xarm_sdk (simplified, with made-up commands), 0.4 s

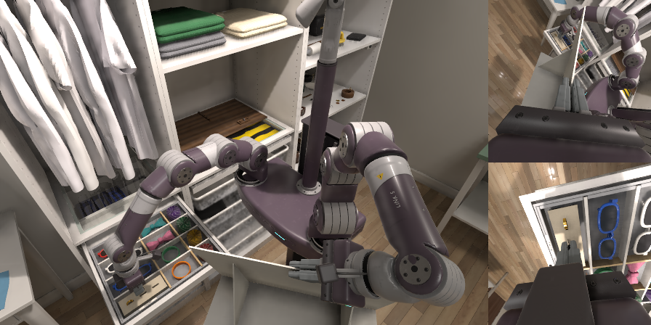R 586 -137 64, 3 0 -100, 1 -100 0, 4. L 329 287 460, 23 -72 -65, -70 -59 41, 7. Base. Camera 574 459 959, -47 -62 -63, -78 62 -4
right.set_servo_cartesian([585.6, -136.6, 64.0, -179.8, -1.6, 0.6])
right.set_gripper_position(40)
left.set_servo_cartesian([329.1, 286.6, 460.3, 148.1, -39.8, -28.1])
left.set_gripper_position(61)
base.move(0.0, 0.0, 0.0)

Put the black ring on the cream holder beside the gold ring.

right.set_servo_cartesian([584.9, -136.2, 50.4, -180.1, -1.7, 0.9])
right.set_gripper_position(0)
left.set_servo_cartesian([329.2, 286.7, 460.8, 147.8, -39.8, -27.9])
left.set_gripper_position(0)
base.move(-0.1, -0.1, 0.0)
